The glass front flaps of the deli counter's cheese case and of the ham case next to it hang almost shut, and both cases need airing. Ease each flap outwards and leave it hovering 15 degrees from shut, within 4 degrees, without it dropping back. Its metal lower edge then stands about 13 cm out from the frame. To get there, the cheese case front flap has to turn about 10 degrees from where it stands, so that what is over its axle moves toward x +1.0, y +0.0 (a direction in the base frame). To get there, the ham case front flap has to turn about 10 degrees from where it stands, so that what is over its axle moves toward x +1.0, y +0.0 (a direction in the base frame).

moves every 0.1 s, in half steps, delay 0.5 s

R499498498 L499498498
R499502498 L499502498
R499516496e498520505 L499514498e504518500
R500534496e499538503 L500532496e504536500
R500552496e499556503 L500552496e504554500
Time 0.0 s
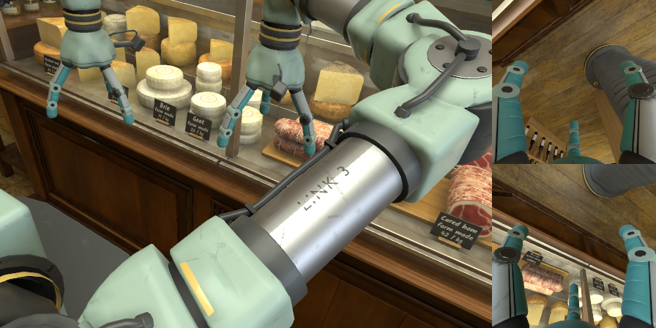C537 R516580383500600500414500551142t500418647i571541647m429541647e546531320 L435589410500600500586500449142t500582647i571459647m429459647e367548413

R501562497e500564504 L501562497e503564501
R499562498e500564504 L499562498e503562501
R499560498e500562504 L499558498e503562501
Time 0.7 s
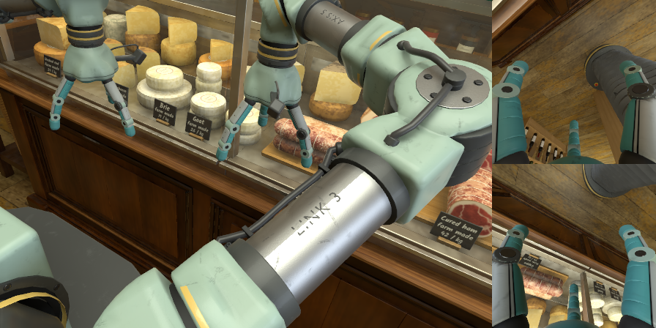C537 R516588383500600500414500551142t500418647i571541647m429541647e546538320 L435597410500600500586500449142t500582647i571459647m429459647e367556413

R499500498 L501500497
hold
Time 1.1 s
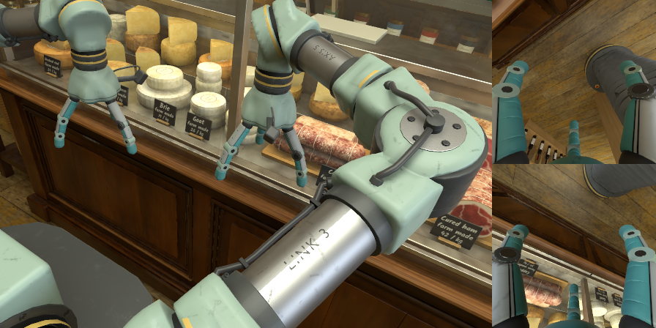C537 R516598383500600500414500551142t500418647i571541647m429541647e547548320 L435607410500600500586500449142t500582647i571459647m429459647e367566413

hold
R510522492507508512500t500505500i496498500m504498500 L502510499497498486500t500495500i495503500m504503500
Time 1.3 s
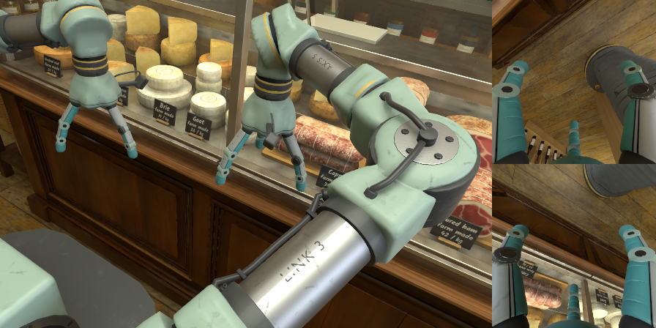C537 R516600383500600500414500551142t500418647i571541647m429541647e546551320 L435609410500600500586500449142t500582647i571459647m429459647e367568413

R521544488512514525500t500512500i490494500m510494500 L503522503494496474500t500488500i489506500m511506500
R530562484516520537500i490494500m510494500 L504532505493494464500t500488500i490506500m510506500
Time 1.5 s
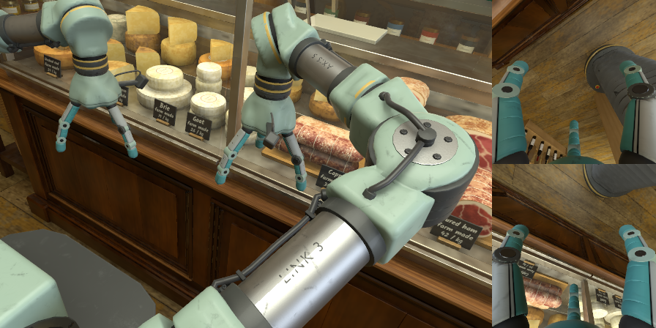C537 R516600383500600500414500551142t500418647i571541647m429541647e546550320 L435609410500600500586500449142t500582647i571459647m429459647e367568413

R533562485517522538500t500509499i491495499m509495499 L507534506491494461500t500491500i491505500m510505500
R531560486517522538500t500506500i491495500m509495500 L507534506491494461500t500494500i490506500m510505500
R529558487517522538500t500505500i490494500m510494500 L505534509490494459500t500495500i490506500m510506500
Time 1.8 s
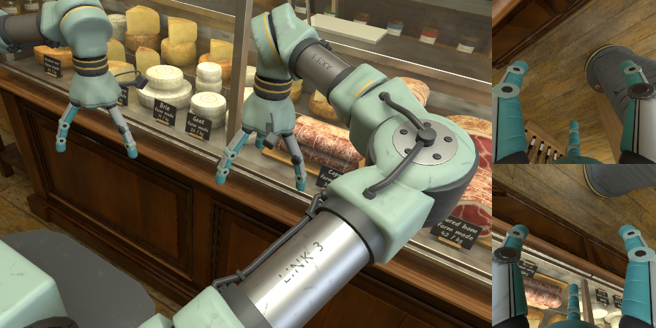C537 R516600383500600500414500551142t500418647i571541647m429541647e546550320 L435609410500600500586500449142t500582647i571459647m429459647e367568413

R527556487519522538500t500506500i490494500m510494500 L505534509491494461500t500495500i491505500m509506500
R528556489520522540500t500507500i490494500m510494500 L505534509490494459500t500493500i490505500m509506500
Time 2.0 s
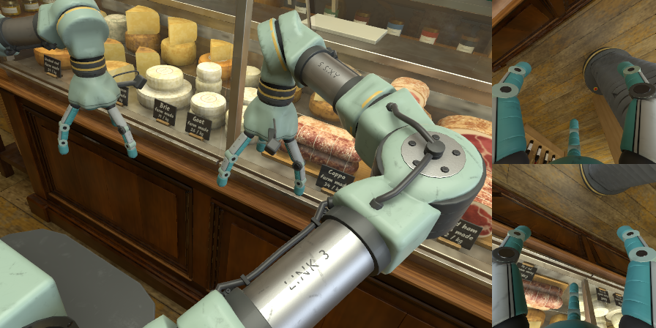C537 R517603382494600503416494554136t500424647i566538647m434538647e550555317 L435611410506600498586494450136t500576647i566462647m434462647e364571413

R529554491520522540500t500508500i491495500m509495500 L507534508491494461500t500492500i492505500m508505500
R528552494518522540500t500508500i496498500m504498500 L506534510491494461500t500492500i496502500m504502500
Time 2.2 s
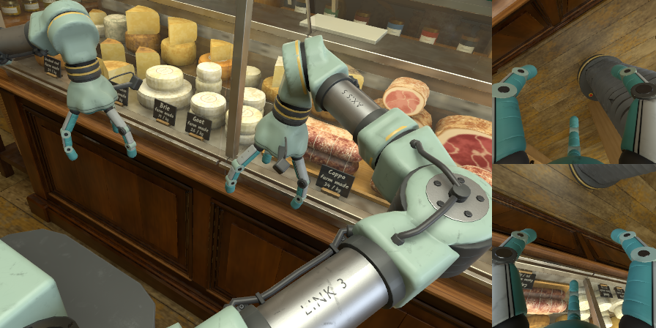C537 R519608381483598508421482558122t500431647i560534647m440534647e556563312 L436614411517598496586483451122t500569647i560466647m440466647e359578412

R526548494517522538500t500508500i497498500m503498500 L508534510493494460500t500492500i497502500m503502500
R526546494519522538500t500504500i499500500m501500500 L507534512493494460500t500499500i499501500m501500500
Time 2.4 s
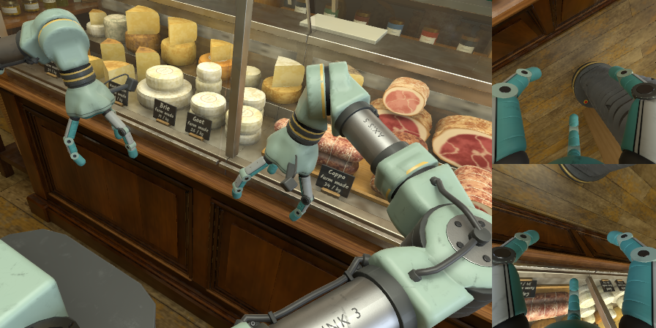C537 R522613380473595514427470562111t500434647i554531647m446531647e560571307 L437617412529596494584472453110t500565647i553469647m447469647e354584411

R525544497519522538500t500505500i488493498m512493498 L509534512492492458500t500495500i487508498m513507498
R525542497520522540500t500501500i499500500m501500500 L510532513493492460500t500500499i499501500m501500500
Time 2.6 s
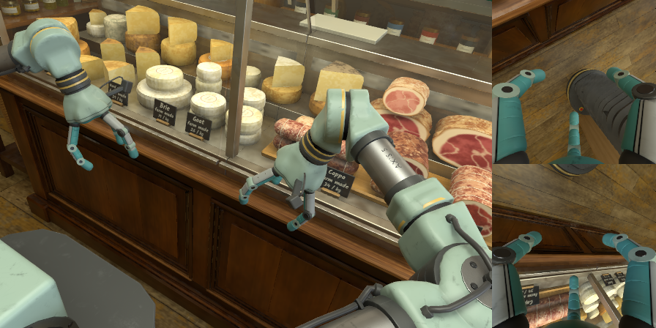C537 R524618380464591522435459564099t500438647i548528647m452528647e563579301 L438620413540591492581461456099t500562647i548472647m452472647e349590409

R523540500520520540500t500506499i494496499m506496499 L510532513493492460500t500496500
R523538500520520540500t500502500i505503501m495503501 L510532515493492460500t500497500
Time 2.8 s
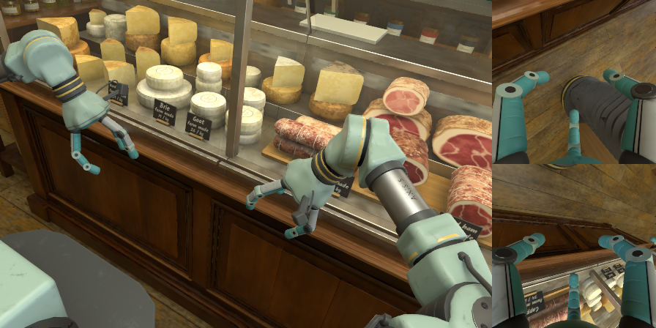C537 R526623380455585529445449566089t500443647i544525647m456525647e565587295 L439623413550586490576451458089t500557647i544475647m456475647e344595406

R522536502519520538500 L510532515493492460500
R522534502519522538500 L511530517493492460500i501499500m499500500
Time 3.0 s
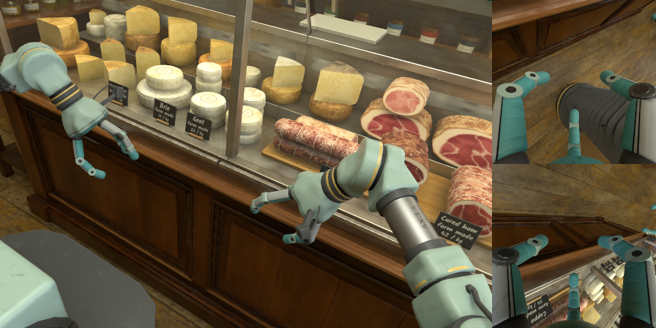C537 R528627380448578536455440566085t500448647i543525647m457525647e566593289 L440625415560579489571441461086t500553647i543475647m457475647e340599403

R521532505519522538500i502501500m498501500 L513530516493492460500
R519532505520522540500 L514530518493490460500
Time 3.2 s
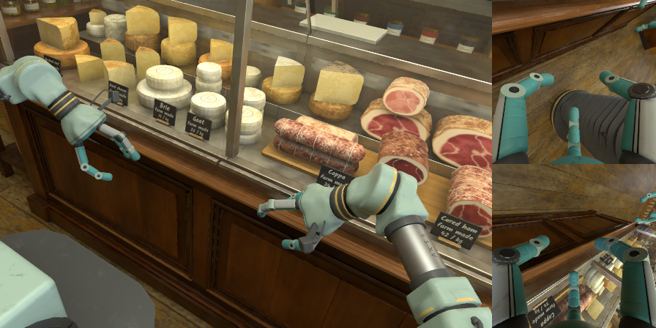C537 R530630380443569544467432565075t500449647i537522646m463522646e567599284 L441628416569571489564432464075t500552647i537479646m463478646e336603400

R519530505520522540500 L514530520495490459500
R517528506520522540500 L515528522495490459500
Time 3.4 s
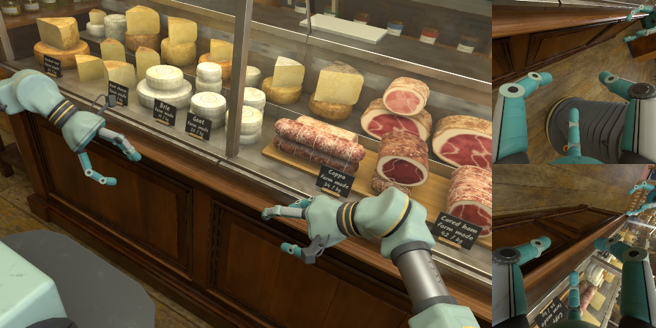C537 R531633380438560551479425563074t500452646i538522646m462522646e566605280 L442631417577563489556424467081t500550647i541477647m459476647e333607397

R518524508519522538500 L516528524495490459500
R517522511519520538500 L518526523495490459500
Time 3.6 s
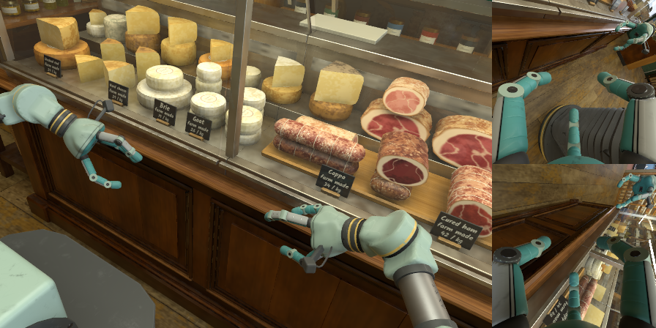C537 R533636381435550558491420559080t500451647i541524647m459524647e565610276 L443633419584553489548418470081t500549647i542476647m458476647e331611394

R515522511519520538500 L518526525496488461500
R515520511520520540500 L519526527496488461500
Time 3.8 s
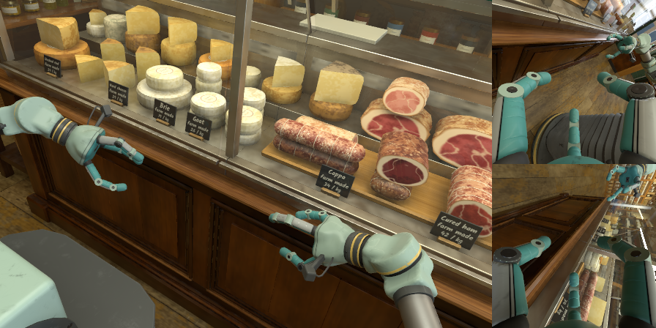C537 R535639381434539564504417555081t500451647i542524647m458524647e563616274 L445636420590542490539412473081t500549647i542476647m458476647e330615392

R514518514520522540500 L522524528496488461500
R514514514520522540500 L522522530496486461500
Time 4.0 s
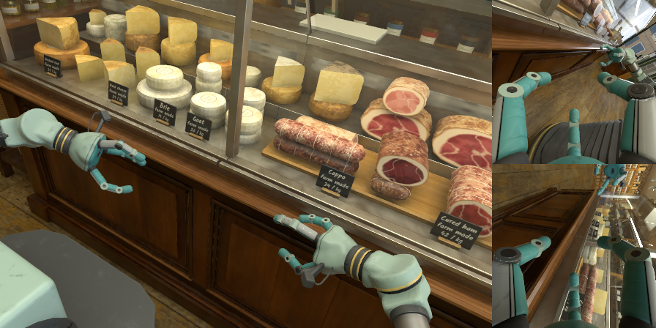C537 R537641382434527570518415550081t500451647i542524647m458524647e561621272 L446638422595531492529407475081t500549647i542476647m458476647e331622389

R513512516519522538500 L524520534496486461500
R513512516521522537500 L524518536496486461500
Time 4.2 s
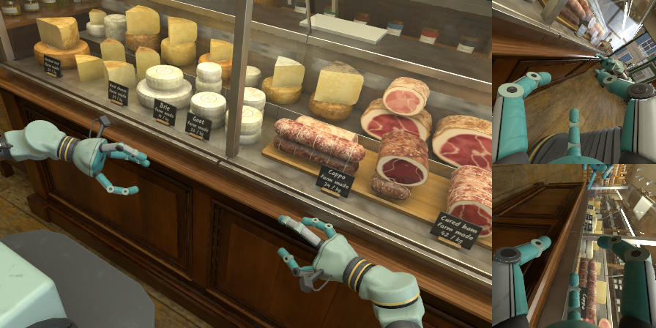C537 R538642383436519574527415545081t500451647i542524647m458524647e558627271 L447639424597523494521405477081t500549647i542476647m458476647e333630386

R512510519521520539500 L528514539497484460500
R512508519520520540500 L529512542498484462500
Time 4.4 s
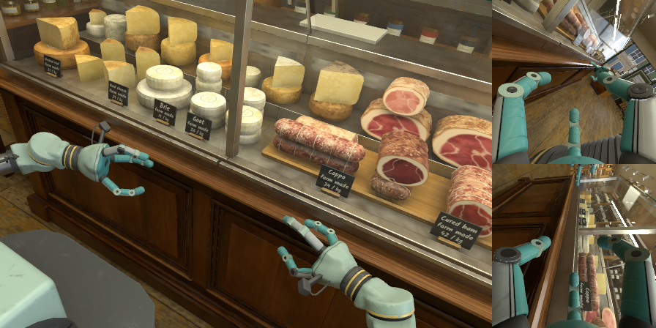C537 R540644385440505580542417537081t500451647i542524647m458524647e555633271 L450642427600509498508403479081t500549647i542476647m458476647e337638382

R512504519520520540500 L533510545498482462500
R509502518518520536500 L531506548497484465500
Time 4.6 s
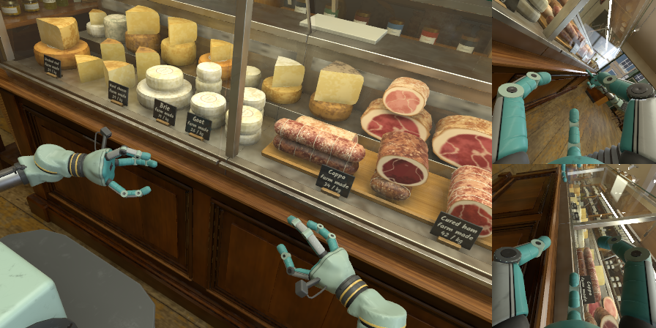C537 R541645386445494583553421529081t500451647i542524647m458524647e551639271 L452644430600497501497402481081t500549647i542476647m458476647e343646379

R505502513514516525500 L524504534497488475500
R503500507508508514500
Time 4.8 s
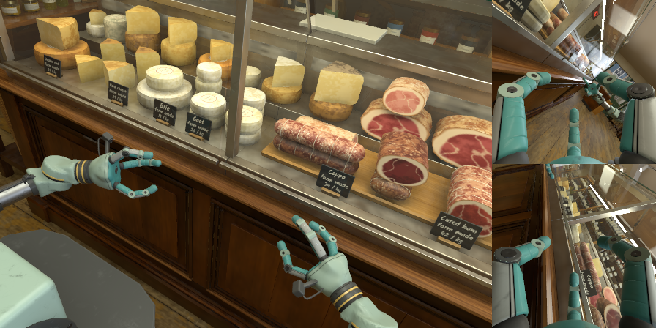C537 R543646388451483586563425521081t500451647i542524647m458524647e546645272 L454645433599486505487403482081t500549647i542476647m458476647e350652375

hold
R497496499
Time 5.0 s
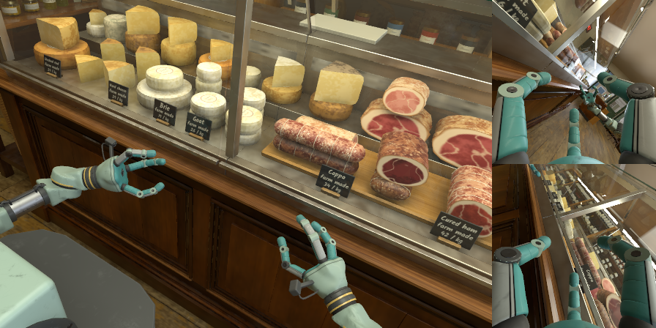C537 R544647389457475587570430515081t500451647i542524647m458524647e541650274 L455646436597477509479404482081t500549647i542476647m458476647e359658373

hold
hold
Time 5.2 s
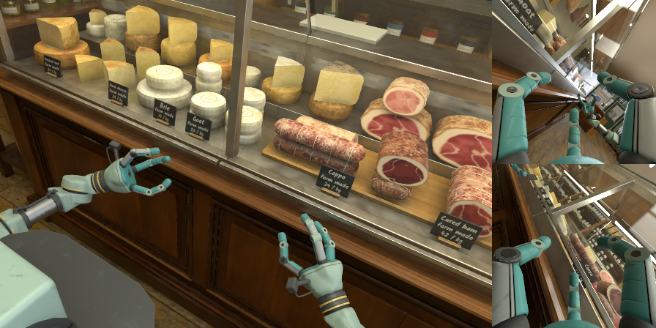C537 R546647391467464587580440505081t500451647i542524647m458524647e536654277 L459647441592464515467407481081t500549647i542476647m458476647e368661372

R499498498 L499498498
hold
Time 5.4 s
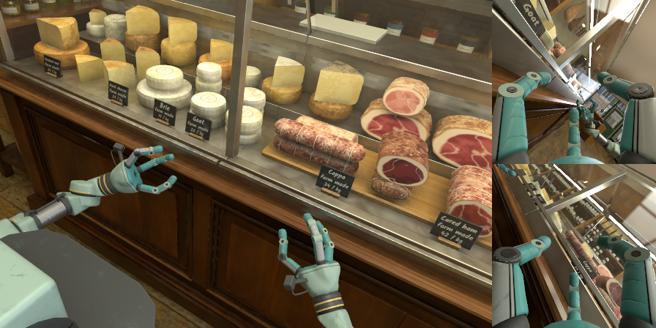C537 R546647392473460587583445501081t500451647i542524647m458524647e533656278 L460647444590460517463409481081t500549647i542476647m458476647e372661372

L499496496
hold
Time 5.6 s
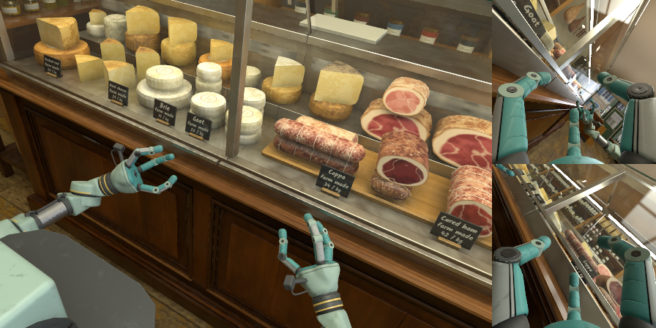C537 R546647392473459587584445500081t500451647i542524647m458524647e533657278 L460647444590459518463409481081t500549647i542476647m458476647e373662372

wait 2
R512494521 L510496520
R524494544 L522496541501498497500
R531492559499500498500 L531494552
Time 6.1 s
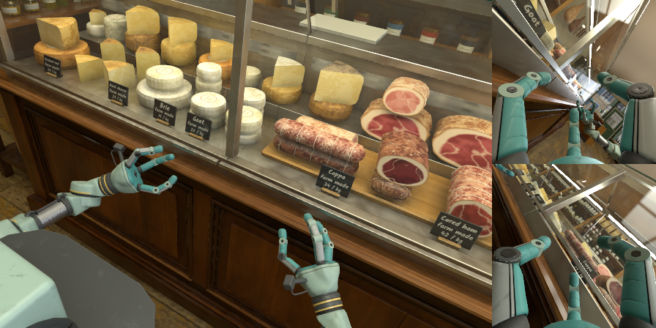C537 R546647392473459587584445500081t500451647i542524647m458524647e533657278 L460647444590460518463409481081t500549647i542476647m458476647e373662372

R530494555 L530496550
R525488542 L524490540
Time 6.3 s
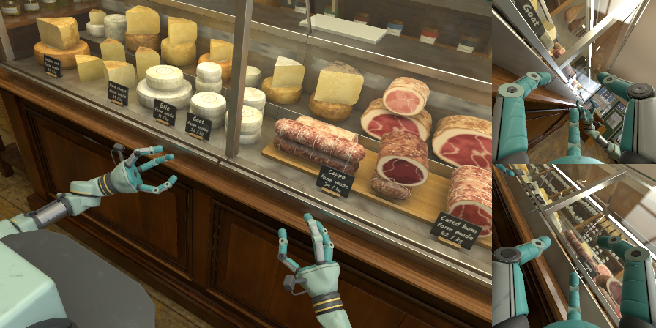C537 R546647392473459587584445500081t500451647i542524647m458524647e533657278 L460647443590460518463409481081t500549647i542476647m458476647e372662372

R518482530 L518484530
R512476519 L512476519
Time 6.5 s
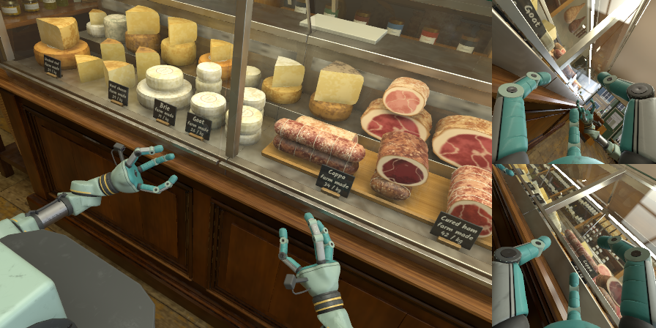C537 R547647394473459587584445500081t500451647i542524647m458524647e533656279 L461647445590460518463409481081t500549647i542476647m458476647e373661373

R508472514 L508470514
R504468509 L504466509
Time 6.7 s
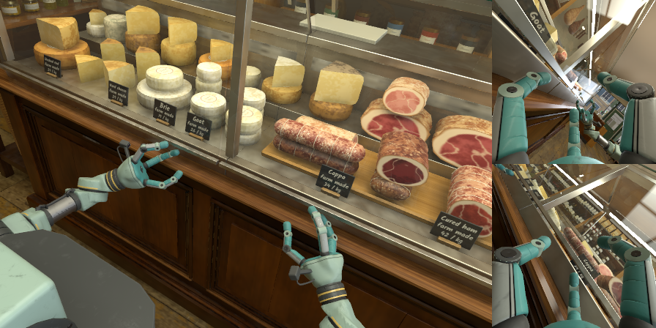C537 R550647399473459587584445501081t500451647i542524647m458524647e534654286 L464647450589458518462410480081t500549647i542476647m458476647e378659377

R502464506 L502464506
R499468498 L499468498
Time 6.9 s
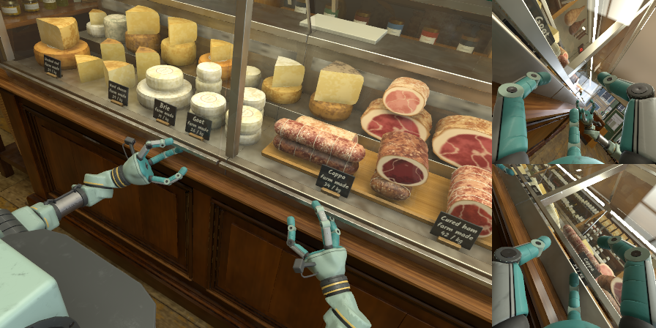C537 R552646403473460587583445501081t500451647i542524647m458524647e535652291 L466646453589458518462410480081t500549647i542476647m458476647e381657380

R493472488 L493474488
R485480473 L484482474
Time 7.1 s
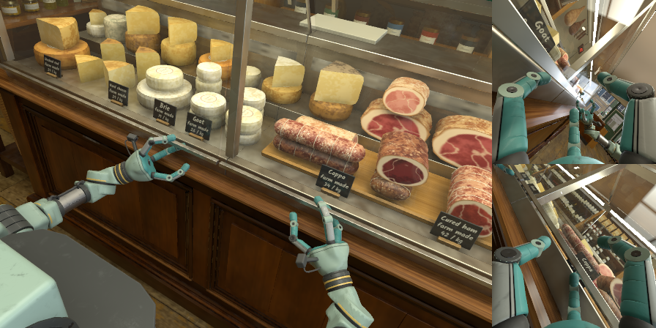C537 R553645405473460587583445501081t500451647i542524647m458524647e536651293 L467645455589458518462410480081t500549647i542476647m458476647e383656382

R477486462 L477486462
R470486450e489524444 L470486450500500500500
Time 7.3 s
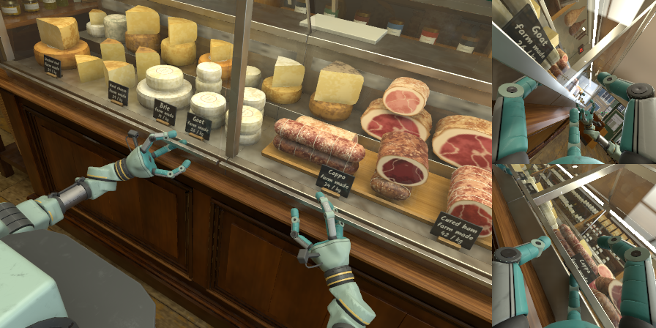C537 R554642406473460587583445501081t500451647i542524647m458524647e537650294 L467642456589459518462410480081t500549647i542476647m458476647e383655383

R463480437m506500500e487526434 L464480439i497506500
R461474432502502499500m511499500e488522430 L459476432i493509500
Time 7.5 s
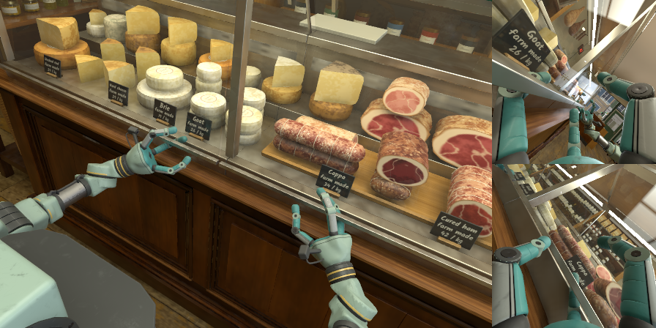C537 R554640406473460587583445501081t500451647i542524647m458524647e537649293 L468640456589459518462410480081t500549647i542476647m458476647e383655383

R460472430m515497501 L458474430i489512500
R464472435m518496501 L462474435i487514500
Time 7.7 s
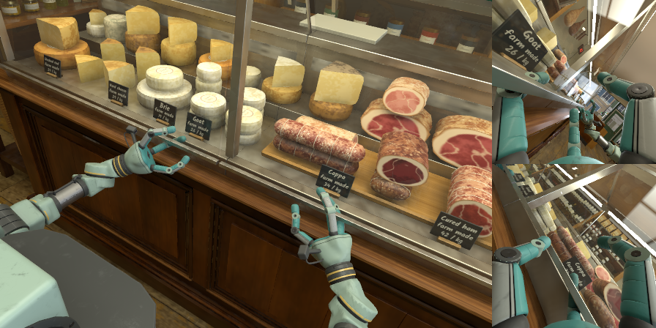C537 R553639404473460588583445501083t500451647i542524647m455524647e538650291 L467639454589459518462409480084t500549647i544472647m458476647e381655382

R468474444m521499501 L468474444i486516500
R475476458m524500500 L475476458i486518500
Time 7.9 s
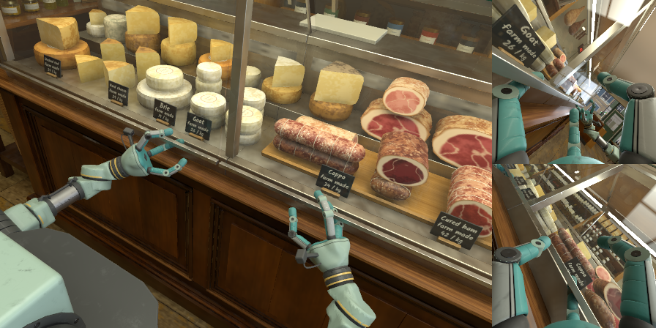C537 R551639401472460587584445502088t500451647i542524647m447525646e537651286 L465639451590459518463409481089t500549647i549466646m458476647e377657379

R480476471m525501500 L483478468i486519500
R486478482m525501499 Li486520500
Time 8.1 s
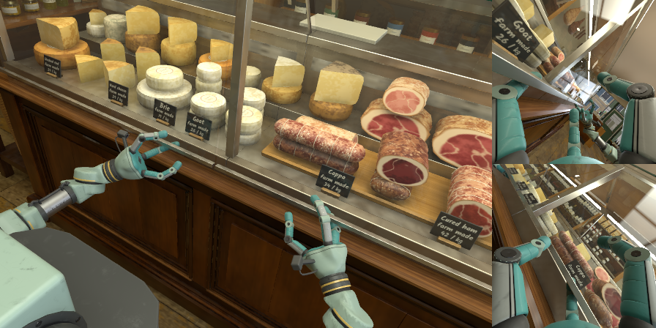C537 R548638396473460587584446502089t500451647i542524647m445524646e536654280 L462638446590459518462409482089t500549647i549465646m458476647e373659376

Rm523499499 L495482487i487521500
Rm523500499 Li487521499
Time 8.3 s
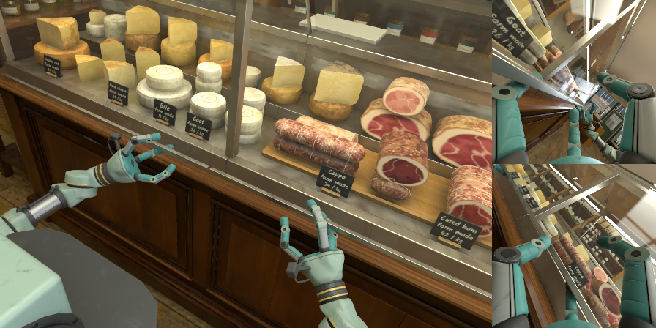C537 R545637391473460588584446501088t500451647i542524647m445523646e535655274 L459637441590459518463409482088t500549647i547465645m458476647e368661372

Rm523500499 L498482490i487522499
Rm523501499 Li487522499
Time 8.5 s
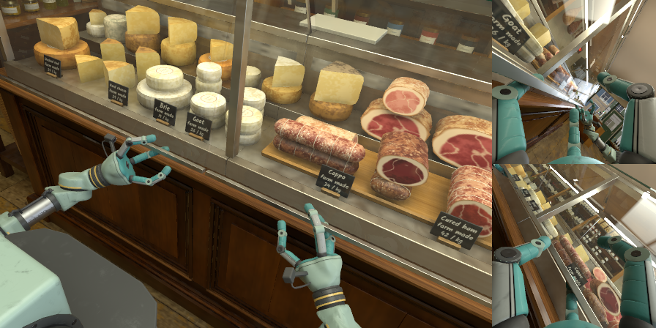C537 R544637388473460588584447501085t500451647i542524647m449522646e535655270 L457636438590460519463409482086t500549647i545466645m458476647e365662369

Rm524502499 Li488523498
R499488503t500491500i508504500m516507501 L504490499t500509500i497519500m492495500
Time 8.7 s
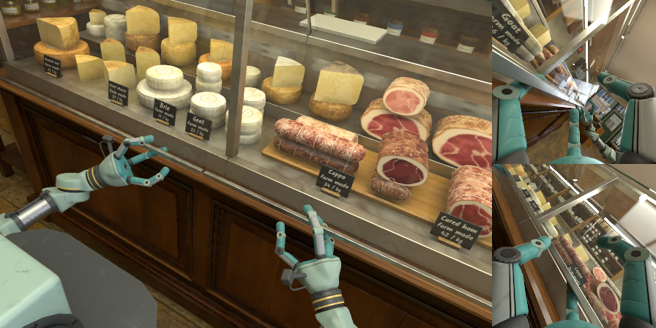C537 R543636387474460588585447501084t500451647i542524647m452522646e535656268 L456636438589460519463409482085t500549647i544468646m458476647e363662367

R506506517t500483500i515509500m507513502 L511508513t500518500i507514502m485491500
R510526520t500476500i521512500m496520503 L514528518t500523500i518508503m479488500
R509548512t500477500i522513499m486522502 L506550515t500523500i526498502m478487499
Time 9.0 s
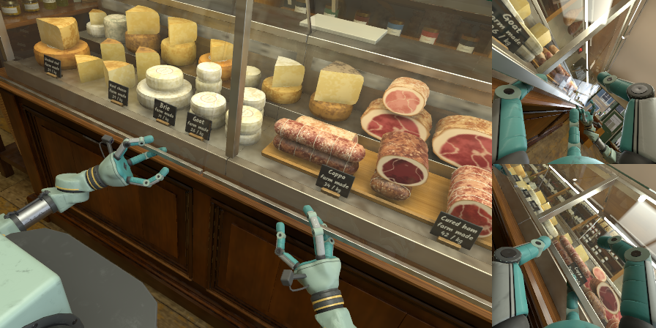C537 R543637386474460588585447501082t500451647i542524647m454521646e534656267 L456636438589460520463409482083t500549647i542470646m458476647e363662367

R504568488t500486500m477516499 L488568496i524487499
R497572460t500492500i508505499m479503497 L467572476t500508500i514484497
R490564431t500495499m487497497 L445562457t500505499i505487497
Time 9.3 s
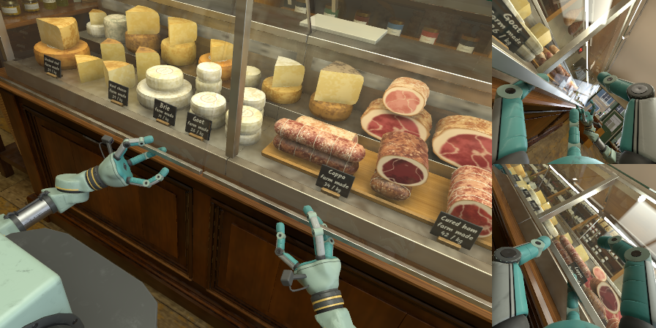C537 R543637386474460588585447501084t500450647i543525647m455522646e534656267 L456637438589460520463409482084t500550647i542473646m456475647e363663367

R484548410m492494498 L428548442t500503499i500490498
R484532397t500499499 L419532435t500501499i499494499
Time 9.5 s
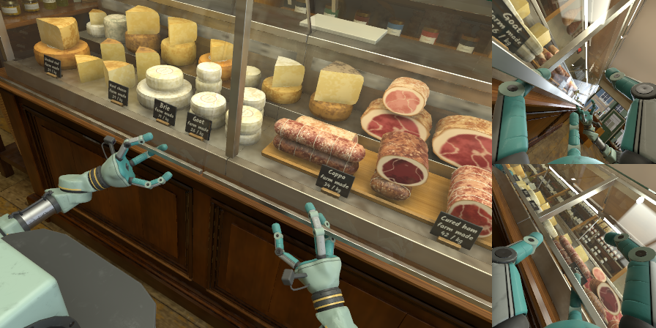C537 R544638388473459587584446500106t500435647i556532647m457533648e534656271 L457638439589458518462410481106t500565647i550481649m444468648e366662369

R483516395m498498500 L417518436
R485508407t500501500 L426508441t500499500
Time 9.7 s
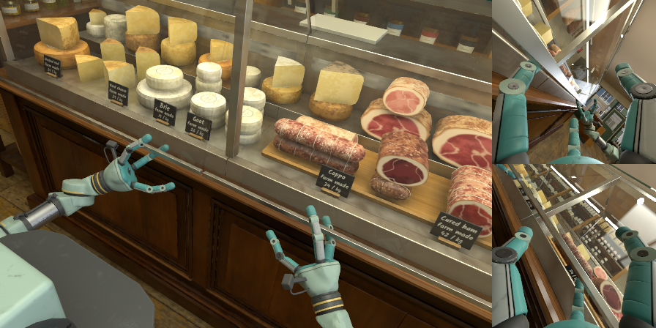C537 R544643388473459587584445500137t500422647i568540647m443546649e533657273 L457643439589459518462410480137t500578647i567475649m431460647e368663368

R488502425e484498436 L441502452
R491498450 L459498466
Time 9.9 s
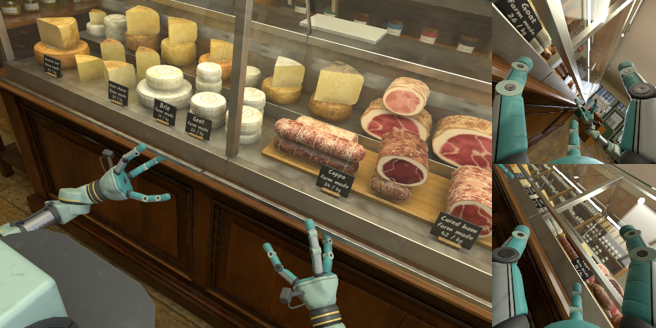C537 R544649384473460587584445500142t500419647i571541646m433544647e531658269 L453650437589459518462409480142t500581647i572465647m429459646e366664365

R495496472
hold
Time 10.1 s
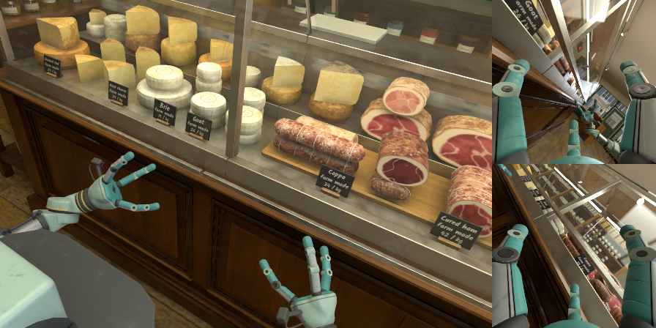C537 R542653375473460588584445500142t500417646i571541646m430542646e529659262 L447653431589459519463409480142t500583646i571460647m429459646e361666359

hold
hold
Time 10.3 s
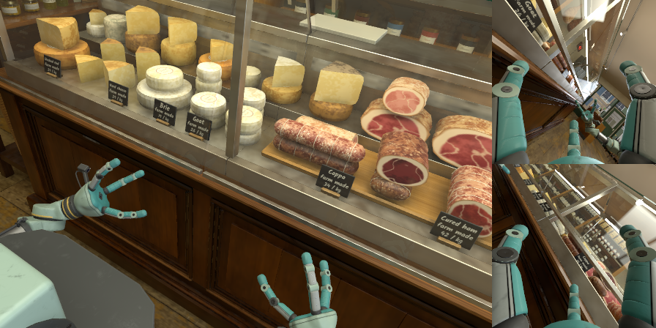C537 R541654367473460588584445500142t500418646i571541646m429541646e528659253 L440654426589459519463409480142t500582646i571459647m429459646e355666354

R497498499
hold
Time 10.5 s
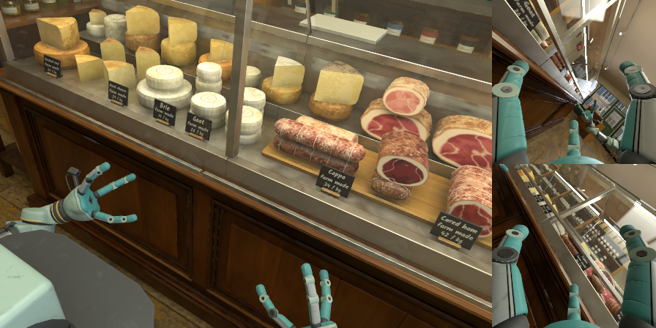C537 R540654361473460588584445500142t500418646i571541646m429541647e527659249 L436654423589459518463409480142t500582646i571459647m429459646e351666350

hold
R497496497
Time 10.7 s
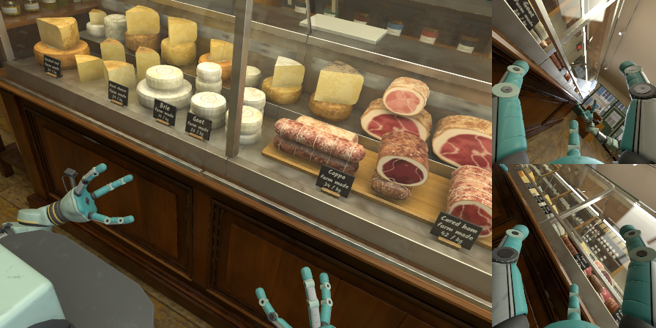C537 R540654360473460588584445500142t500418646i571541646m429541647e527658248 L435654422589459518463409480142t500582646i571459646m429459646e350665350

hold
L497498499
